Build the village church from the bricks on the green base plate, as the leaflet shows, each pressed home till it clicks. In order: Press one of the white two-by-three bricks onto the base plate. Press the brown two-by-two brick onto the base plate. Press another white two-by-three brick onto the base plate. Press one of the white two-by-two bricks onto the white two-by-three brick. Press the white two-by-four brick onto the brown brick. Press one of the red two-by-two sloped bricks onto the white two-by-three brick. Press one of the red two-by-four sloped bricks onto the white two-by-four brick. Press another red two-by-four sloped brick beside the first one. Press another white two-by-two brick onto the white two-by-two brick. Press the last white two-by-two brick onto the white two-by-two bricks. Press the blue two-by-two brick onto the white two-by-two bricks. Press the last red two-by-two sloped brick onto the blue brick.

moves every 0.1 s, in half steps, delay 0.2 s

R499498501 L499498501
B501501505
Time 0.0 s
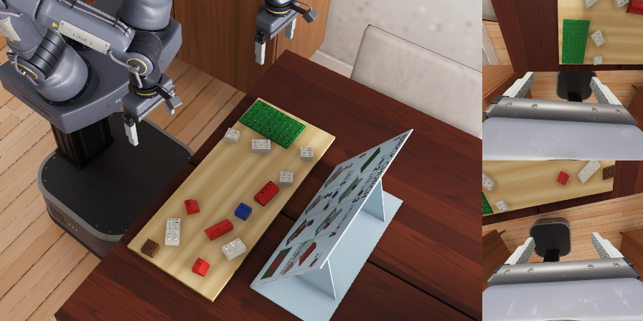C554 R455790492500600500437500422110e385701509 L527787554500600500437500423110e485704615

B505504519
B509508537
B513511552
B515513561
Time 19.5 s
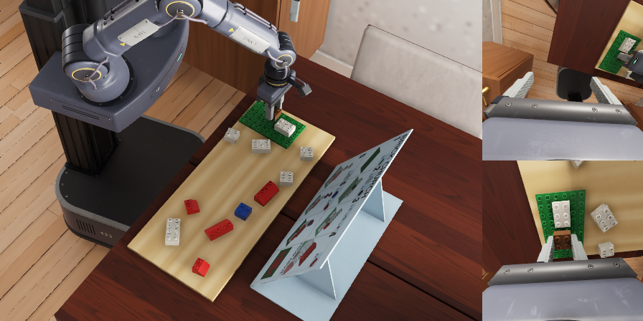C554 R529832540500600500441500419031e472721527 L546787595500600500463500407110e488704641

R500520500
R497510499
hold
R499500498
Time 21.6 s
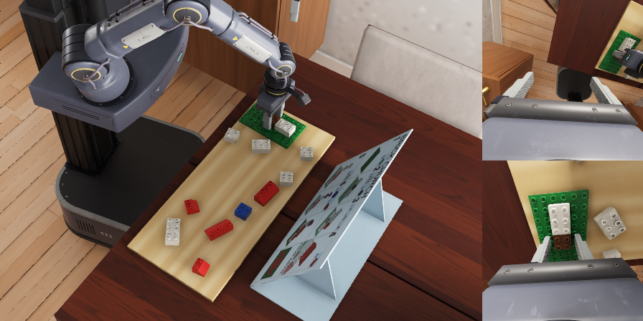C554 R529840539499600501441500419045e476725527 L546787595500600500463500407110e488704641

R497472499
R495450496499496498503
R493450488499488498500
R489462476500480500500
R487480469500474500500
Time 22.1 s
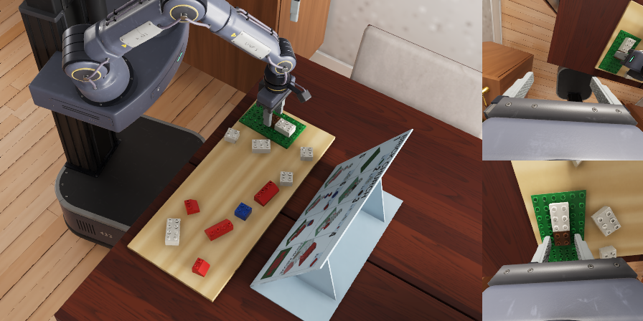C554 R529834539500600500442500419045e473722527 L546787595500600500463500407110e488704641

R485488465500468500500
R483496462500466500500
R482500460500466500500
R484506461500466500500
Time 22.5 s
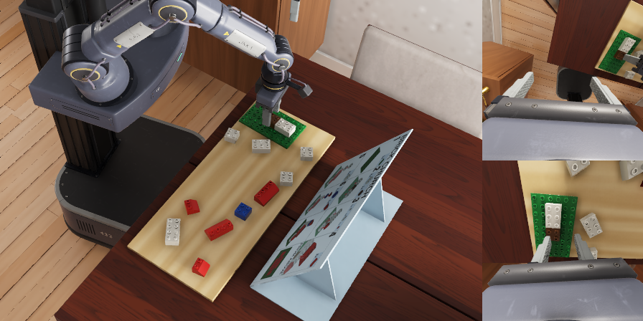C554 R527829533500600500457500410045e469719521 L546787595500600500463500407110e488704641

R485508462500466500500
R484510463500466500500
R484512463500468500500
R489512472500476500500
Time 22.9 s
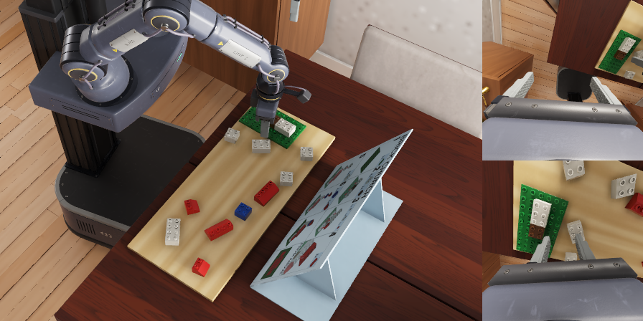C554 R523830523500600500485500401048e466719513 L546787595500600500463500407110e488704641

R492512482500484500500
hold
R496502498500498500500
hold
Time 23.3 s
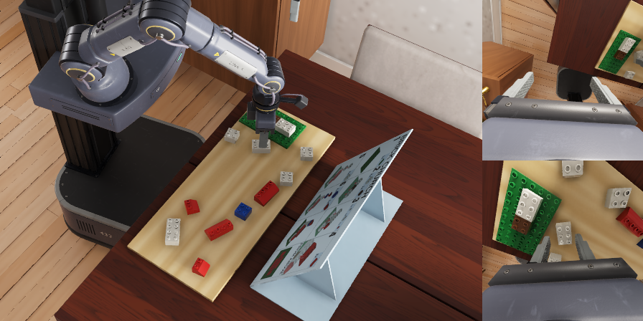C554 R521833519500600500500500400048e465720509 L546787595500600500463500407110e488704641

hold
hold
hold
R497500499
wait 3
R498512501
R498526501
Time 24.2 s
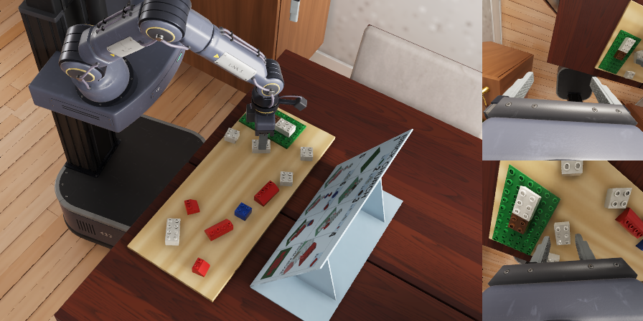C554 R521833518500600500501500400048e465720509 L546787595500600500463500407110e488704641

R497532499
R497528499500500500492
R498520501
R498512501
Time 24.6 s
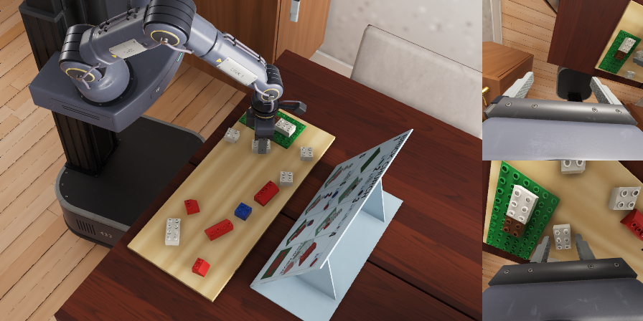C554 R521839518500600500501500400048e467723509 L546787595500600500463500407110e488704641

hold
hold
R498500501499498498460
hold
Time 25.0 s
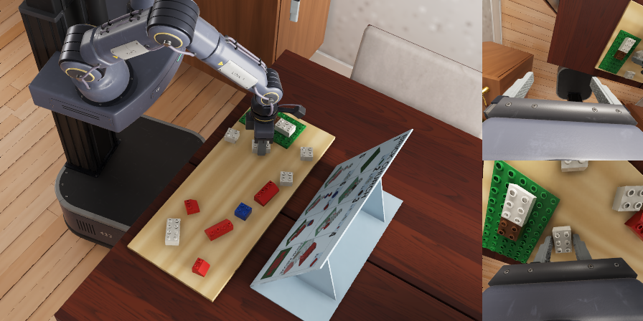C554 R521841518500600500501500400040e469724509 L546787595500600500463500407110e488704641

R498500501500500500500
Re499506491
hold
hold
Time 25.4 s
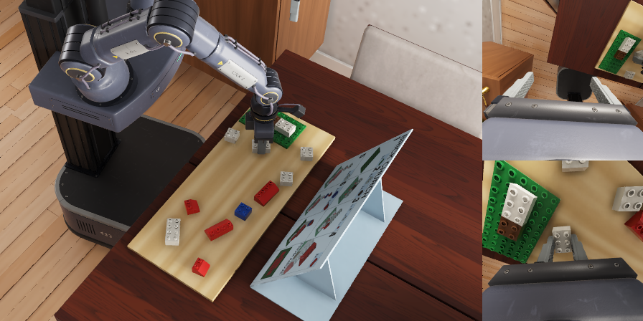C554 R521841518500600500501500400031e469724509 L546787595500600500463500407110e488704641

hold
R498466508500506500500
R499436519500512500500
R499434535500522500500
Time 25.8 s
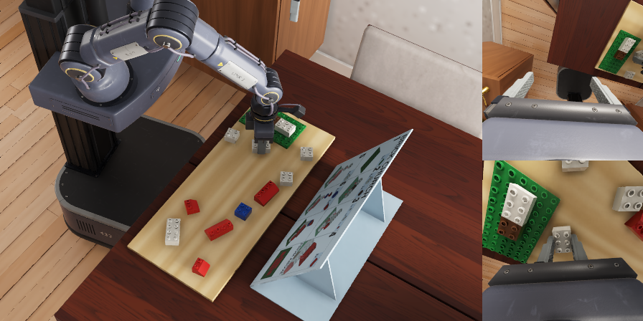C554 R521841518499600500501500400031e469725508 L546787595500600500463500407110e488704641

R497454548500532500500
R499472554500538500500
R499486554500538500500
R499498554500536500500
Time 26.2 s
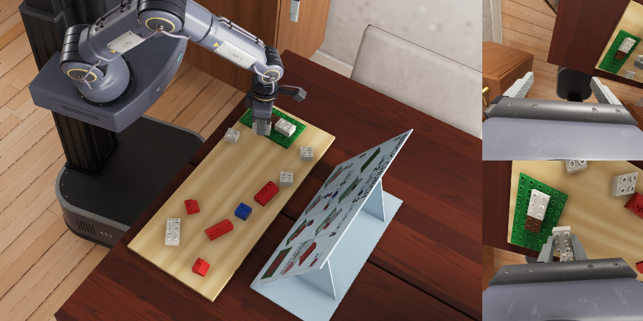C554 R521829526500600500482500402031e464718513 L546787595500600500463500407110e487704641

R498502552500536500500
R498506552500536500500
R498510552500536500500
R498514540500526500500
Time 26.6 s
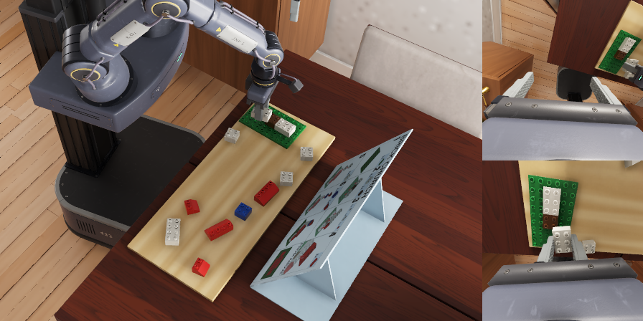C554 R521828537500600500456500410031e466716522 L546787595500600500463500407110e488704641

R498512524500516500500
R498508513502508499500
hold
hold
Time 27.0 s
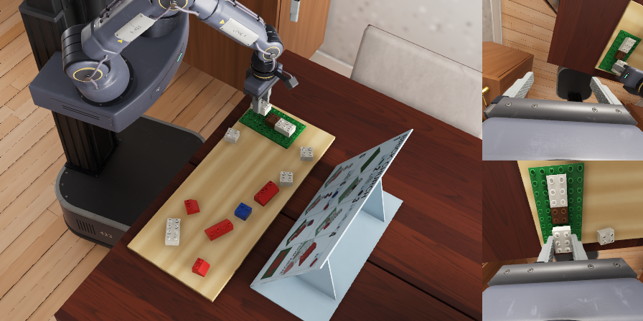C554 R521831545500600500441500419031e468716529 L546787595500600500463500407110e488704641

R499498498500500500500
R499500498
R499510498
R500522500
R500528500
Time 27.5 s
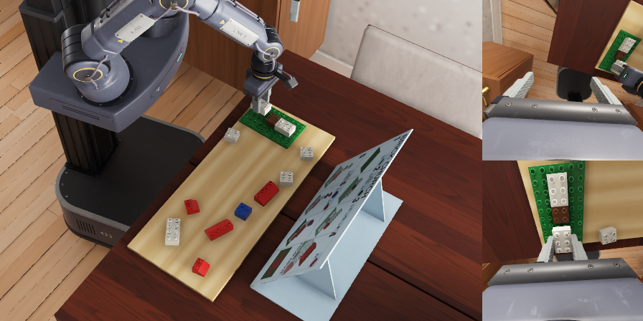C554 R521832545500600500441500419031e468717529 L546787595500600500463500407110e488704641

R499528498
R499520498
R497512499
R497504499
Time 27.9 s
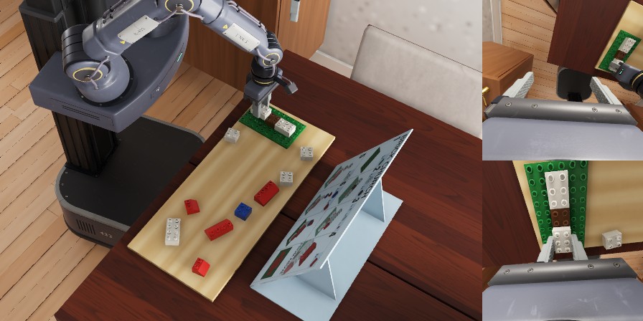C554 R521837545500600500441500419031e472720529 L546787595500600500463500407110e488704641

R499500498
hold
R500500500
R500502500
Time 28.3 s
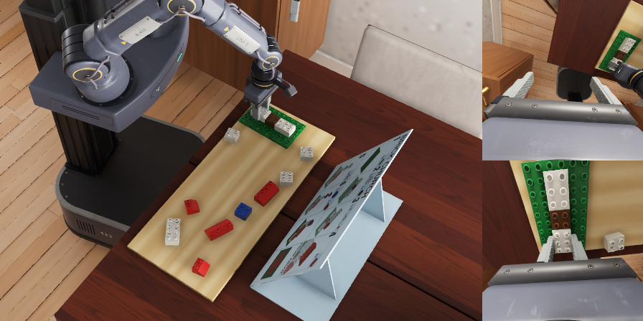C554 R521839545500600500441500419031e472720530 L546787595500600500463500407110e487704641

R498504501
R498514501
R498522501
R498520501500502500500
hold
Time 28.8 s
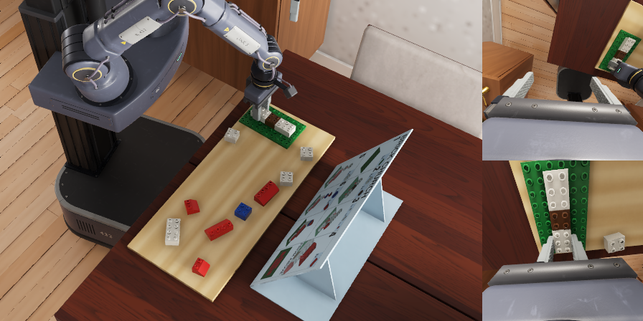C554 R521840545500600500441500419031e473721530 L546787595500600500463500407110e488704641

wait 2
R498508501500502500510
R498500501500502500514
R498498501
hold
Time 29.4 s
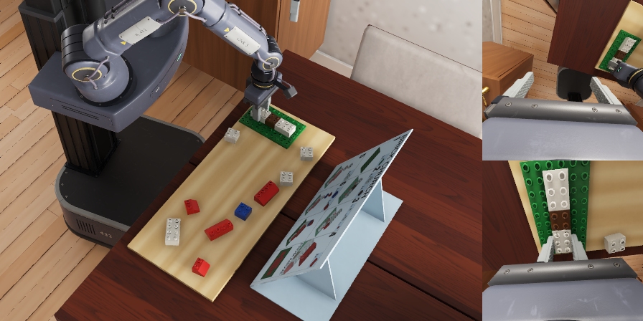C554 R521840545500600500441500419031e473721530 L546787595500600500463500407110e488704641

hold
hold
hold
R499494498
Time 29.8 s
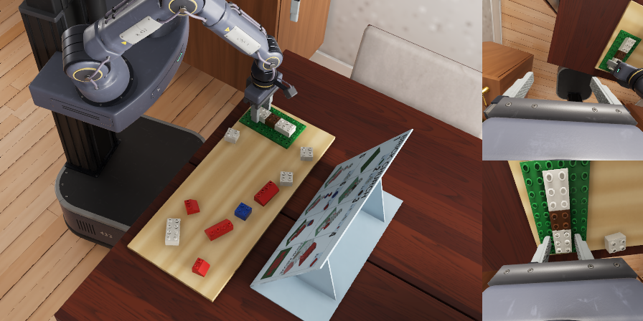C554 R521840545500600500440500420045e473721530 L546787595500600500463500407110e487704641

R500472496500498500500
R500450488500496500503
R506450466500490500500
R514464441500482500500
R523480420500476500500
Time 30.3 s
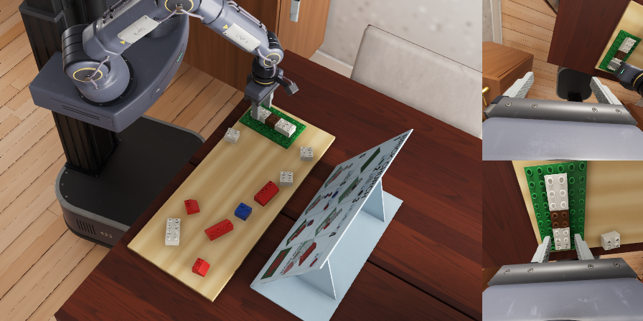C554 R522834544500600500441500419045e470718529 L546787595500600500463500407110e487704641

R524490410500472500500
R526496402500470500500
R525500403500470500500
R526506404499470498500
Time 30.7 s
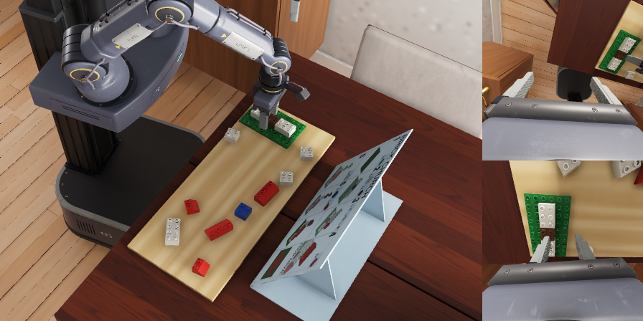C554 R526829529499600500455500411048e468719519 L546787595500600500463500407110e488704641

R526510404499470498500
R526510404500470500500
R523510408500470500500
R519512429499476498500
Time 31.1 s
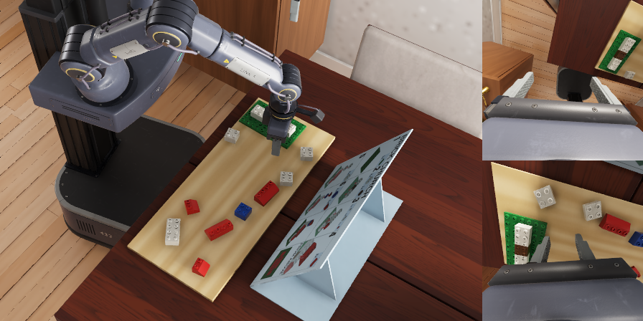C554 R532830508500600500476500403048e469725508 L546787595500600500463500407110e487704641

R513512454499486498500
R504508479500494500500
R500502493
hold
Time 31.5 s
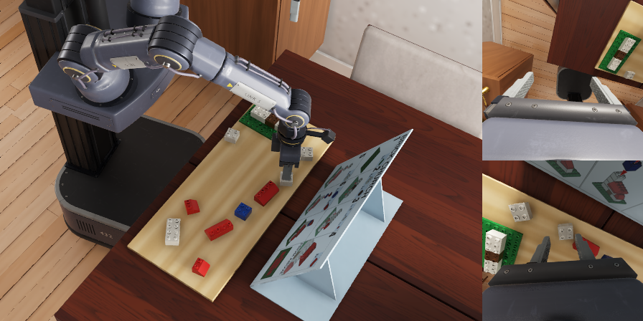C554 R536833493500600500492500400048e470732500 L546787595500600500463500407110e487704641

hold
hold
R498514501
R498528501
R498536501
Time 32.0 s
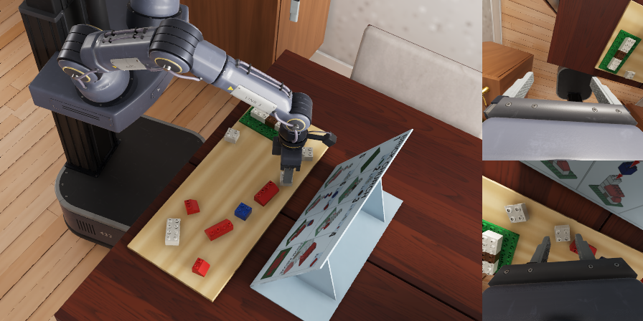C554 R537833492500600500493500400048e471733500 L546787595500600500463500407110e487704641

R498532501499500498492
R498524501
R497512499
hold
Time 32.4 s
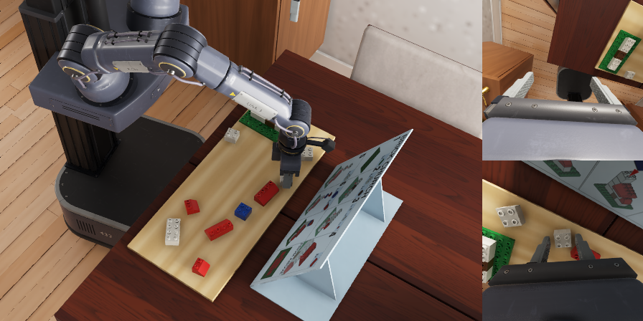C554 R537840492500600500493500400048e473736499 L546787595500600500463500407110e487704641

R498500501
R498500501500500500460
hold
R498498501
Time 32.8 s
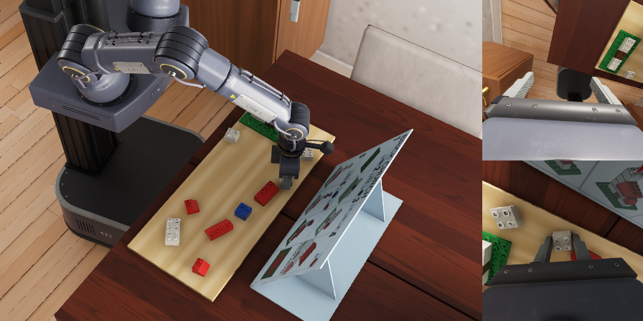C554 R536842492500600500493500400040e473737499 L546787595500600500463500407110e487704641

hold
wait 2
R500466512500506500500
R500434528500512500500
R502432552500520500500
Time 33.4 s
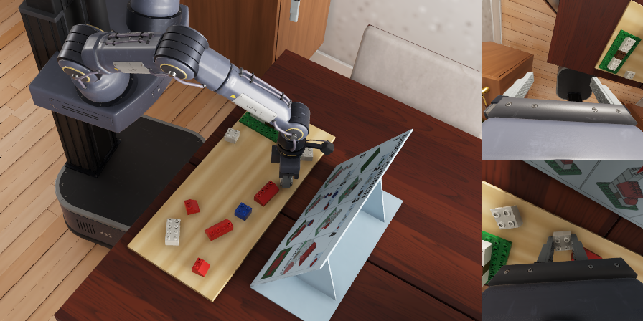C554 R536842492500600500493500400031e473737499 L546787595500600500463500407110e487704641

R501454571500528500500
R504474579500532500500
R505484580500532500500
R503496581500532500500e513492539
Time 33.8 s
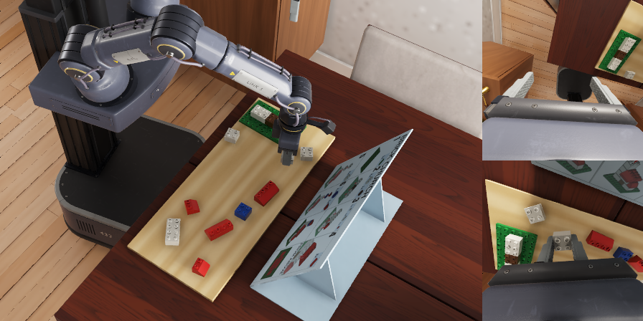C554 R537830504500600500477500403031e471729505 L546787595500600500463500407110e487704641

R504502579500532500500
R503506581500532500500
R503508577500530500500
R502512559500524500500
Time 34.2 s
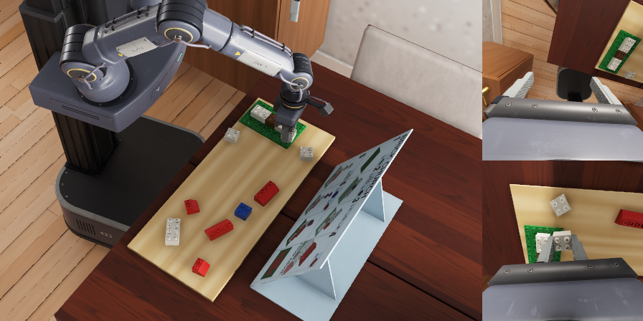C554 R538829520500600499454499411031e473726515 L546787595500600500463500407110e488704641

R500512537502516499500
R501508518502508499500
R499502505
hold
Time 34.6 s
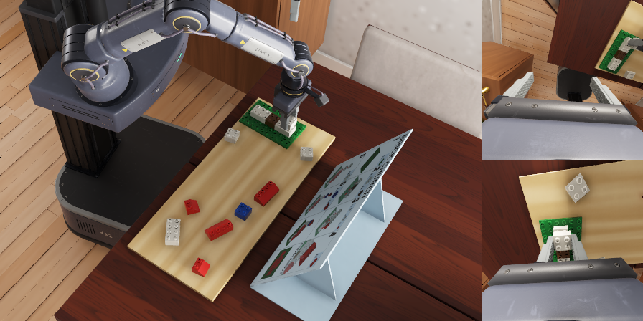C554 R539832531500600500441500419031e476726523 L546787595500600500463500407110e488704641

hold
R497506499
R498512501
R500512500
R500508500
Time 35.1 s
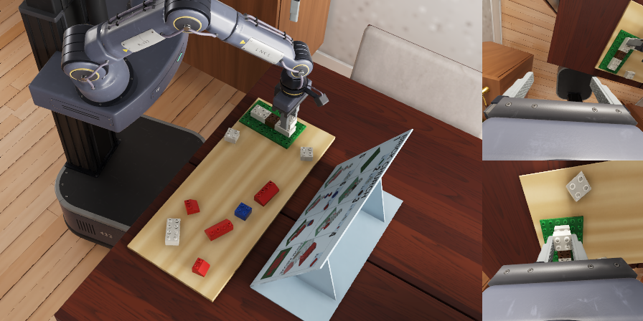C554 R539832532500600500441500419031e477727523 L546787595500600500463500407110e487704641

hold
R496500500
R495500499
R496500498
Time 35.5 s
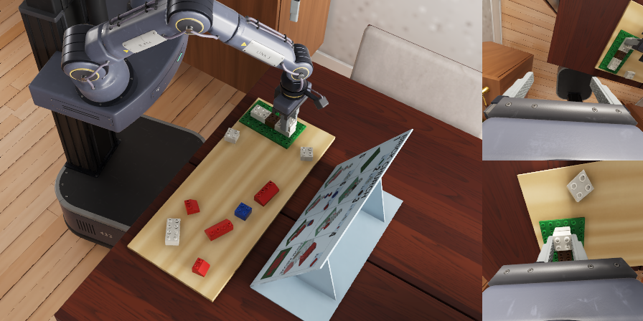C554 R539834532500600500441500419031e478728523 L546787595500600500463500407110e487704641

R497502499
R498504501
R498512501
R498518501
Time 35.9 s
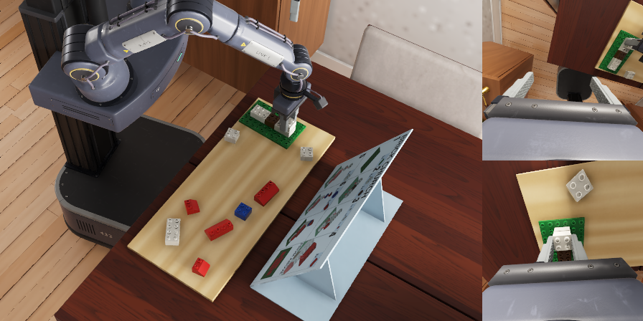C554 R539835532500600500441500419031e477728523 L546787595500600500463500407110e487704641

R498516501
hold
hold
R498506501500500500510
R498500501500500500514
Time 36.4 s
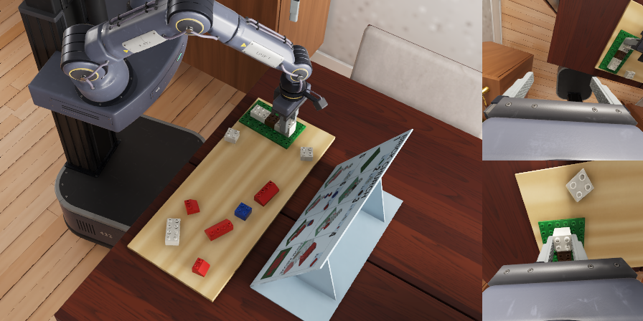C554 R539836532500600500441500419031e478728523 L546787595500600500463500407110e488704641

R498498501
hold
hold
R497492499
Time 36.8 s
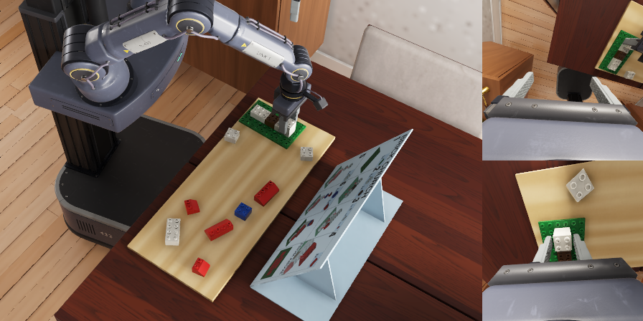C554 R539836532500600500441500419045e478728523 L547787595500600500463500407110e488704641

R499468498
R495446496500502500503
R479444480500508500500
R457458458500516500500
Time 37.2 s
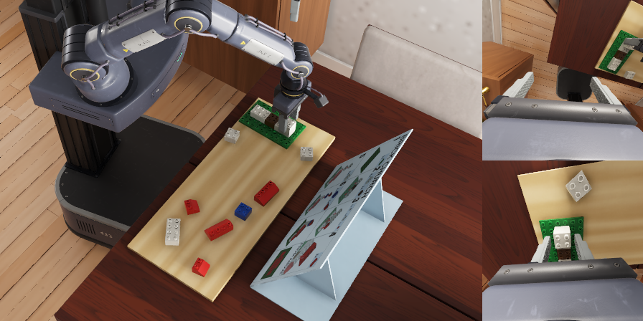C554 R539831532500600500441500419048e477727523 L546787595500600500463500407110e487704641

R440474435500522500500
R428484424500526500500
R422492416500528500500
R422498416500528500500
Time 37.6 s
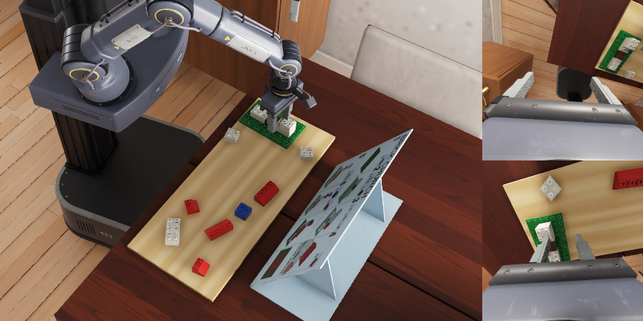C554 R530824522500600500431500427048e468719519 L546787595500600500463500407110e487704641

R421504414500530500500
R422506416500530500500
R420508417500530500500
R421508419500528500500
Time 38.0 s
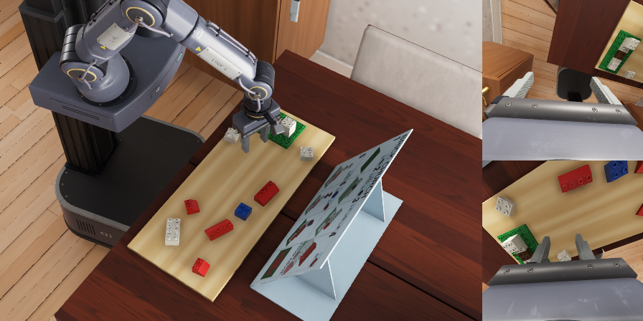C554 R513824504500600500417500444048e457713512 L546787595500600500463500407110e488704641

R422510416500528500500
R422512416501528502500
R422514416499530503500
R422514416498530501500
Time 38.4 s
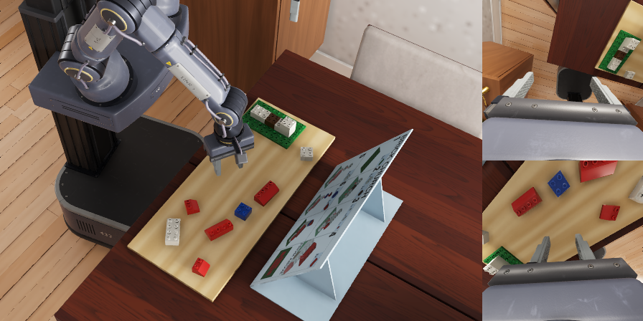C554 R495826484500600500407500464048e446710503 L546787595500600500463500407110e488704641

R424514419500528500500
R420514417500528500500
R423514418500528500500
R426514423498528501500
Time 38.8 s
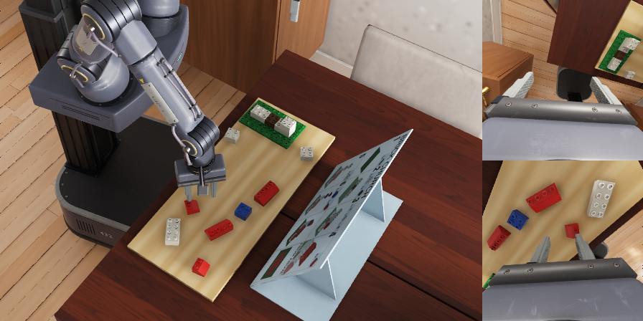C554 R481829468500600501401500483048e441711499 L546787595500600500463500407110e488704641

R442514439498522501500
R461512460499514498500
R481508483500506500500
R495502496
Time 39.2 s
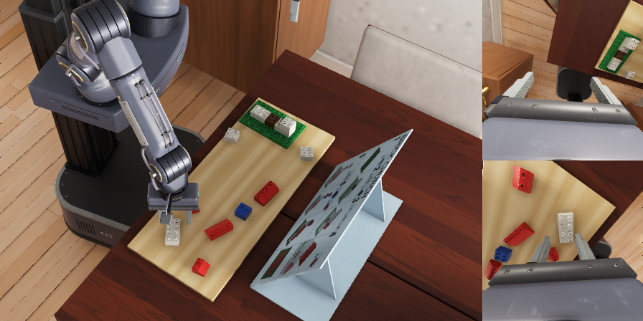C554 R467833454500600500400500500048e436713492 L546787595500600500463500407110e488704641

hold
hold
hold
hold
R499498503
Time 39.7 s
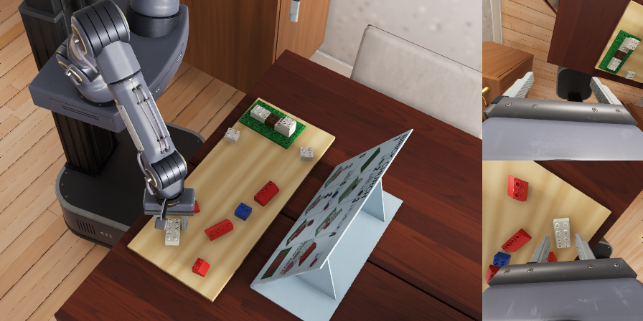C554 R466833452500600500400500502048e436714491 L546787595500600500463500407110e488704641

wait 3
R499512503
R499528503
R500536500
R500532500499500498492
R498522501
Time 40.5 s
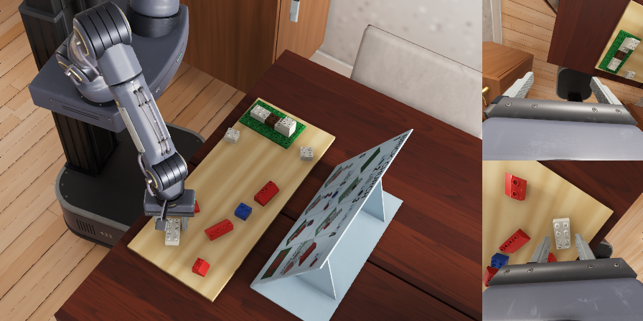C554 R466836452500600500400500502048e437715490 L546787595500600500463500407110e488704641

R498512504500500500500
R498504501
hold
hold
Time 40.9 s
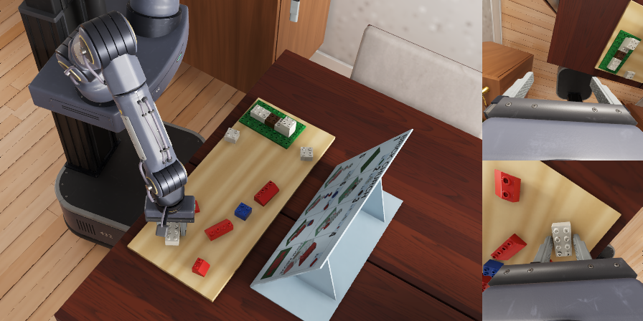C554 R466842452500600500400500502040e440718487 L546787595500600500463500407110e488704641

R499498503500500500460
hold
hold
hold
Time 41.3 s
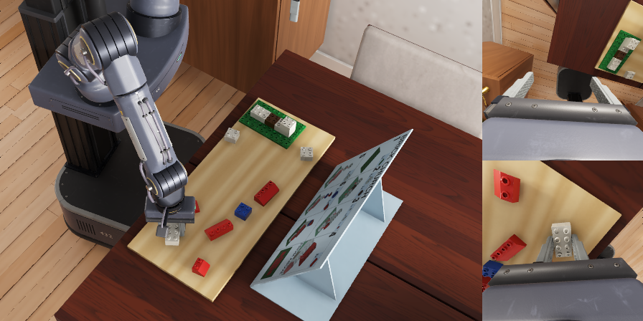C554 R466842452500600500400500502032e440718487 L546787595500600500463500407110e488704641

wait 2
R508464514500496500500
R521434529500492500500
R538430554499484498500
R550450575500476500500
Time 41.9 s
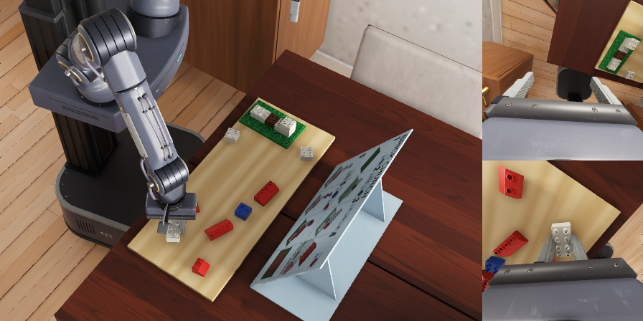C554 R468837454500600500400500500031e439717489 L546787595500600500463500407110e488704641

R561462585500472500500
R561474585500474500500
R559482586500474500500
R560488588500472500500e522496522
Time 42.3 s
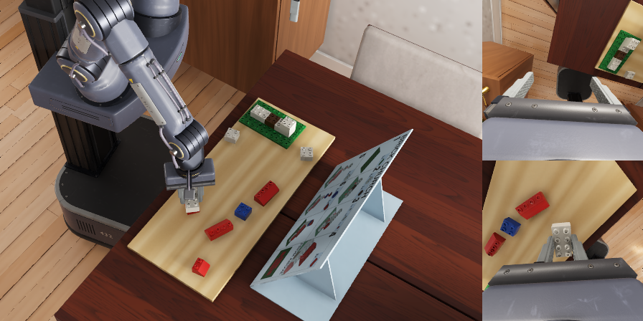C554 R479827469500600500401500484031e437709498 L546787595500600500463500407110e488704641

R562492587500472500500
R561496585502474499500
R561496585502474499500
R558498584500474500500
